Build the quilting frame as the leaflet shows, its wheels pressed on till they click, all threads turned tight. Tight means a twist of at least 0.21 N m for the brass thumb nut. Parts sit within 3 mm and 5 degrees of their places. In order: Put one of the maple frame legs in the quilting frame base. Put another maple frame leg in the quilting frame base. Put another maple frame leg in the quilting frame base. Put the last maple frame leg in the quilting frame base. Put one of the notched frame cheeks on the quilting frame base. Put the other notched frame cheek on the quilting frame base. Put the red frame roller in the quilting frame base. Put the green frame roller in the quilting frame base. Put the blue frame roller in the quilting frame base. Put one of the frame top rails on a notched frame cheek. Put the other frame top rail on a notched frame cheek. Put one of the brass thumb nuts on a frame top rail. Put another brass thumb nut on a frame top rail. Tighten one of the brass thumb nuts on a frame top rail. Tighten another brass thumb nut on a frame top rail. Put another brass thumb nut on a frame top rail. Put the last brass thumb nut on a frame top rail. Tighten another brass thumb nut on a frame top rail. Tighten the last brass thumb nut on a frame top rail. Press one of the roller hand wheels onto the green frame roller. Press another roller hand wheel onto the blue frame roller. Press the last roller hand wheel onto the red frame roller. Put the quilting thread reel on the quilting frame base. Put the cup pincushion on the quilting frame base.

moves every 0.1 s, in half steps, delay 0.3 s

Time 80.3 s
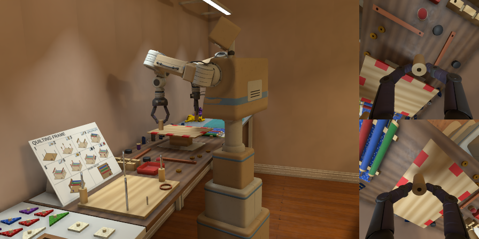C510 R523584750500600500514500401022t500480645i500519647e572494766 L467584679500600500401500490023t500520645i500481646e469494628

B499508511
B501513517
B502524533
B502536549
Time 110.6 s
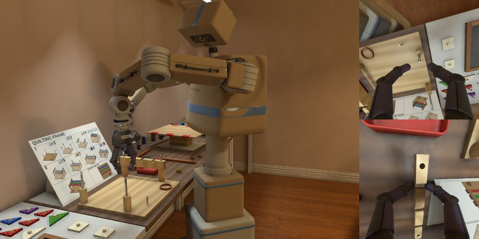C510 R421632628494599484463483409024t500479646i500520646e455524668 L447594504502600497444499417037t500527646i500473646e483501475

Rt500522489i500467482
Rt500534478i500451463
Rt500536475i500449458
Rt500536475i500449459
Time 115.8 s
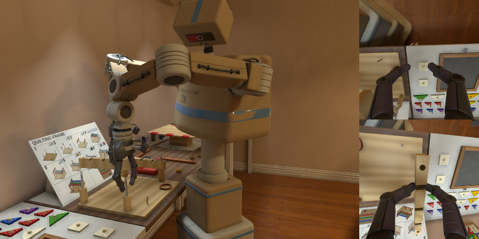C510 R439590513493599485463483409012t500486645i500516645e432500574 L456594469503600498463499407037t500527646i500473646e497501448

L502500495
hold
hold
hold
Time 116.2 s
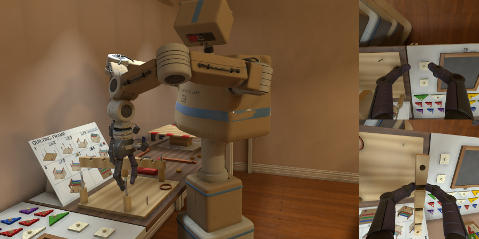C510 R438590514493599484462483409012t500486645i500516645e432500574 L455594470503600498463499407037t500527646i500473646e497501449

hold
hold
R503502501506500504500
R503506501512500507500
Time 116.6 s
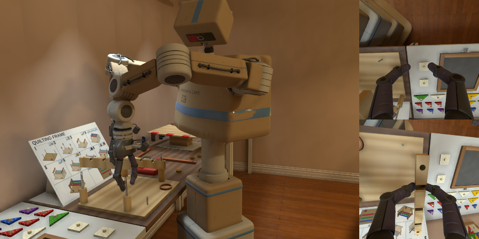C510 R439590514493599484462483409012t500486645i500516645e432500574 L455594470503600498463499407037t500527646i500473646e497501448

R503512501512500507500
R503514501507500505500
R503510501
R502502504
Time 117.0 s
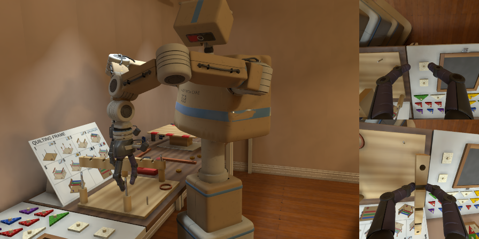C510 R438591515491599490463487408012t500486645i500516645e434500570 L455594470503600498463499407037t500527646i500473646e497501449

R502498504
hold
R502498499
R496500487
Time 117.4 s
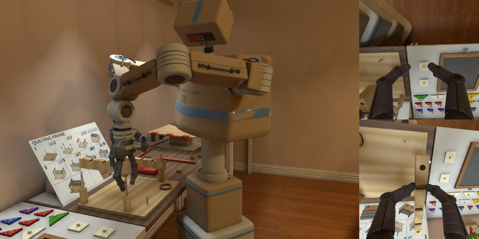C510 R438593515489599492463488408012t500486645i500516645e436502568 L455594470503600498463499407037t500527646i500473646e497501449

R490502476
R490502476
R493504481
R498506492
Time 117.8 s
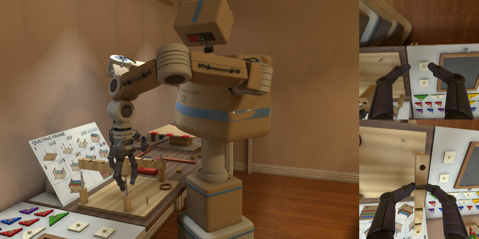C510 R438594513489599492463488408012t500486645i500516645e436502567 L455594470503600498463499407037t500527646i500473646e497501449

R502508499
R504508503
R502508504
R501504502
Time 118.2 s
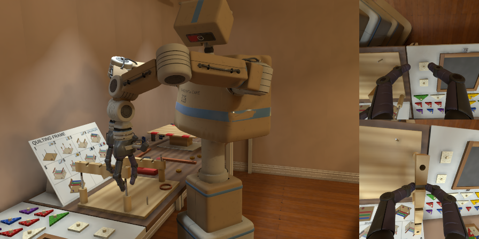C510 R436596509489599492463488408012t500486645i500516645e438504564 L455594469503600498463499407037t500527646i500473646e497501449

hold
hold
hold
R503500501504500498500
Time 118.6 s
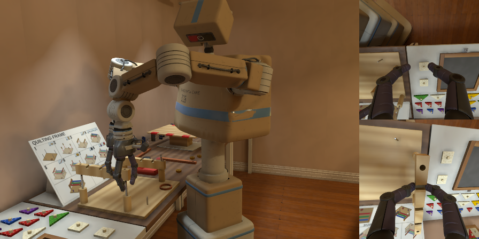C510 R436597509489599492463488408012t500486645i500516645e438505563 L455594469503600498463499407037t500527646i500473646e497501449

R502506499506500499500
R502510499
R501508502503500501500
R502508504
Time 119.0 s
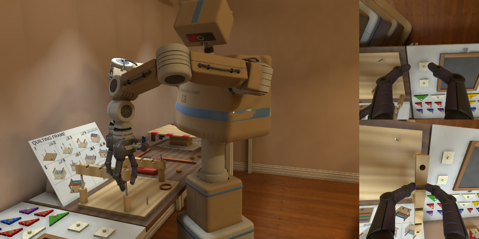C510 R436598509490599493463490408012t500486645i500516645e438505563 L455594470503600498463499407037t500527646i500473646e497501449

R503506505498500501500
R503502505496500502500
R502498504
hold
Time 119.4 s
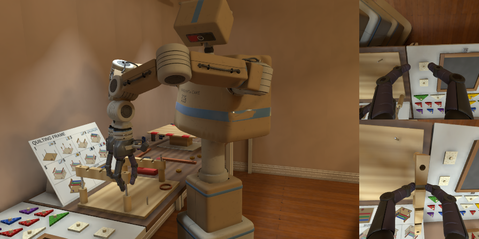C510 R436601509490599495463492407012t500486645i500516645e440507561 L455594469503600498463499407037t500527646i500473646e497501449

hold
R502508504498500501500
R502520504
R503528505498500501500
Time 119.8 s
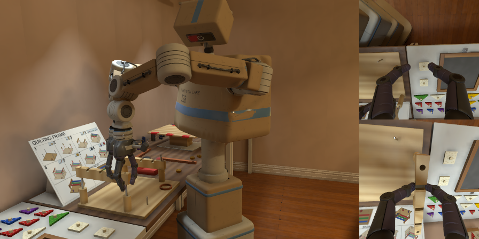C510 R436601509489599494463490408012t500486645i500516645e439508562 L455594470503600498463499407037t500527646i500473646e497501449

R502530504
R502532504
R504530503
R504524503
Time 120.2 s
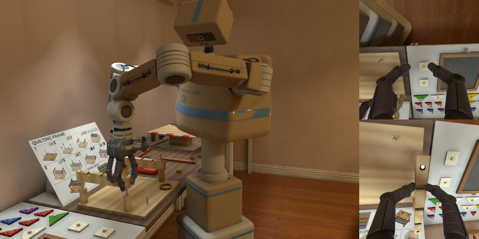C510 R436606509489599492463489408012t500486645i500516645e439510562 L455594469503600498463499407037t500527646i500473646e497501449

R502518504
R502510504
hold
hold
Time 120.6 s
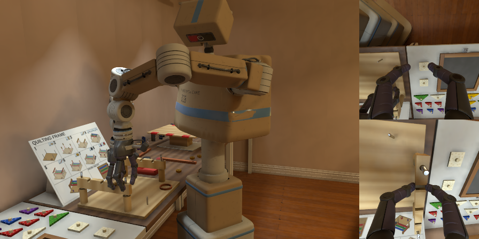C510 R436612509489599492463489408012t500486645i500516645e439515561 L455594469503600498463499407037t500527646i500473646e497501449

Rt500528484i500457472
Rt500510496i500483494
Rt500499500i500501500
Rt500497500i500503500
Rt500495500i500504500
Rt500493500i500505500
Rt500494501i500505500
Ri500503501
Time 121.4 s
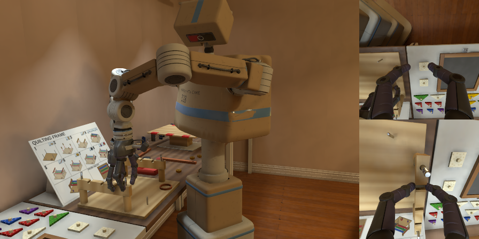C510 R436613509489599492463489408017t500484645i500518646e439516561 L456594469503600498463499407037t500527646i500473646e497501449

hold
hold
R501474502t500498500i500501500e499482498
R501452502500498500500e496464502
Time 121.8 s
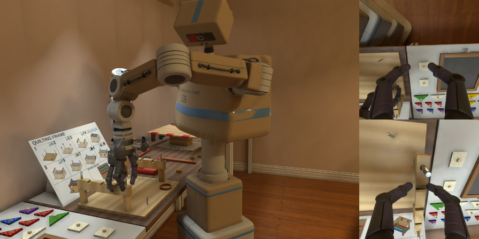C510 R436613509489599492463489408030t500477646i500524647e439516561 L455594470503600498463499407037t500527646i500473646e497501449

R499440507500486500500t500498500e491454513
R497444512502470499500
R497460512502448499500
R496476511502432499500
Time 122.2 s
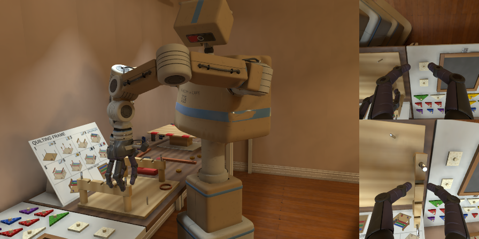C510 R436607509489599492464489407032t500475646i500524647e439512561 L455594469503600498463499407037t500527646i500473646e497501449

R496488511503424501500
R495490509503422501500e499478507
R496492511504424500500
R496490511504424500500
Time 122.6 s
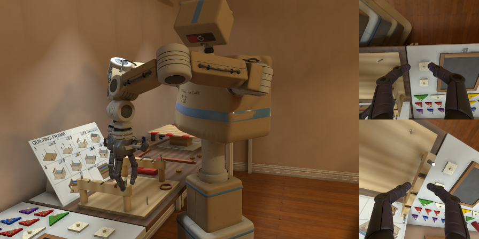C510 R435600511493599489503490401033t500475646i500525647e436505566 L455594470503600498463499407037t500527646i500473646e497501449

R496492511503424501500
R495492513502422499500
R495492513502422499500
R493492512503422501500
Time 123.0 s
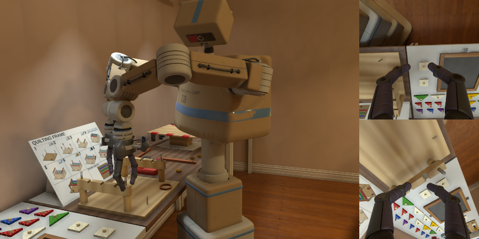C510 R434599513498599490556492417033t500475646i500525647e436500567 L455594470503600498463499407037t500527646i500473646e497501449

R495492513504424500500e502504495
R495492513504424500500e502504495
R495492513503422501500e502504495
R495492513501422502500e504502494
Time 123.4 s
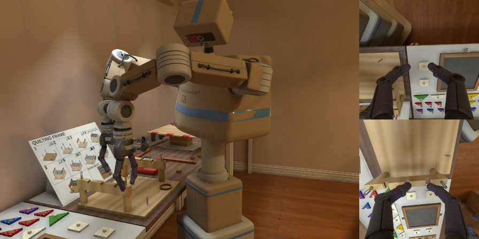C510 R432598515504600492591494459033t500475646i500525647e437497568 L455594470503600498463499407037t500527646i500473646e497501449

R495492513501422502500e501504497
R496492511499422503500e501504497
R496494511499424503500e503500496
R496494511497422504500e503498496
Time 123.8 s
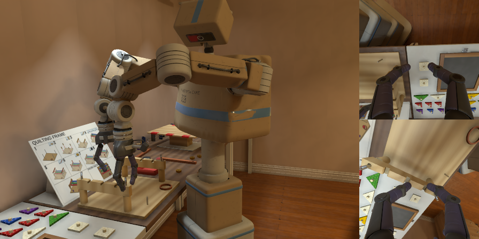C510 R431597518506600497599494514033t500475646i500525647e437497568 L455594470503600498463499407037t500527646i500473646e497501449

R498492510497422504500e501500497
R498492510497422504500e498502501
R497494512499422503500e500500500
R497494512499422503500e500500500
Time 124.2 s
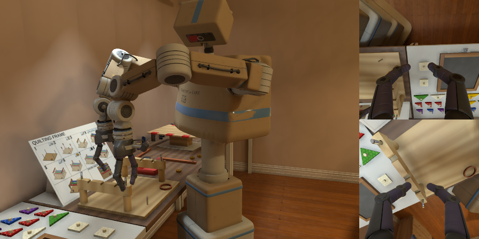C510 R430596520506600499577497564033t500475646i500525647e437497568 L455594470503600498463499407037t500527646i500473646e497501449

R497494512499422503500e502496499
R497494512497422504500e499498503
R497492512497424504500e498496505
R497492512497422504500e496500506
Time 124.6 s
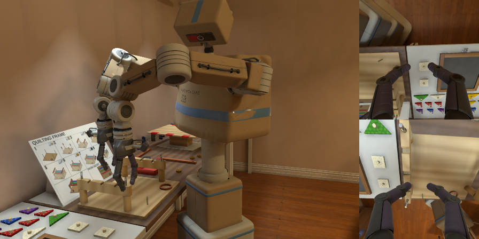C510 R429595522504600500530498595033t500475646i500525647e436496569 L455594470503600498463499407037t500527646i500473646e497501449

R496492511499426503500e498496505
R498494510499434503500e497500504
R499494507498448501500e495504504
R501496506498464501500
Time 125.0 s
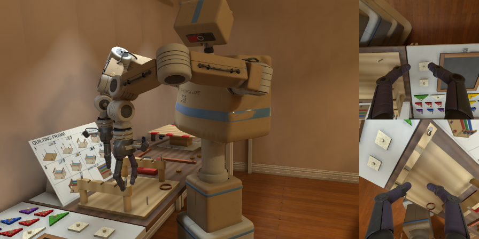C510 R427594524501600500476500597033t500475646i500525647e436494571 L455594470503600498463499407037t500527646i500473646e497501449

R500496504500480500500
hold
hold
hold
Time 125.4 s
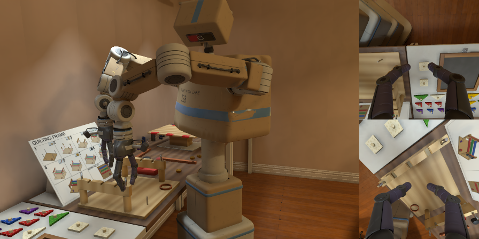C510 R427593525500600500445500583033t500475646i500525647e435494572 L455594470503600498463499407037t500527646i500473646e497501449

B498498498
B492492491
B483483482
B474474473
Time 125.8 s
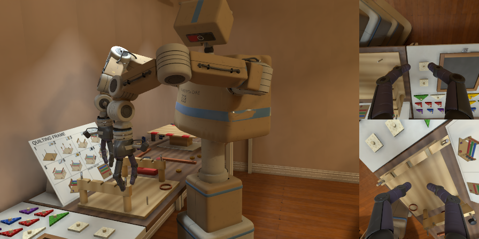C510 R427593525501600500444500583033t500475646i500525647e435494572 L455594470503600498463499407037t500527646i500473646e497501449

B466466465
B461462460
B458459456
B457458455
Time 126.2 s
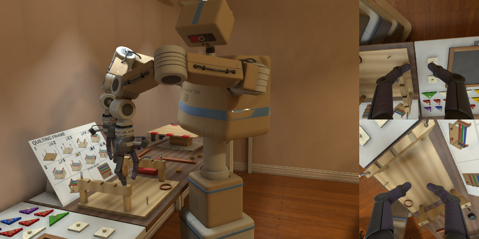C510 R429593542500600500449500586033t500475646i500525647e439493586 L455594485503600498458499409037t500527646i500473646e495501459

B459459456
B463463461
B469470468
B477477476
